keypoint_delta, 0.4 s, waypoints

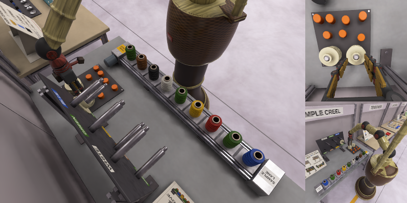R -382 714 481, 0 100 1, 66 0 -75, 58. Base. Camera 820, -2 86 50, 100 2 0

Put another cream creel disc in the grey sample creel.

R500536499 B500500500
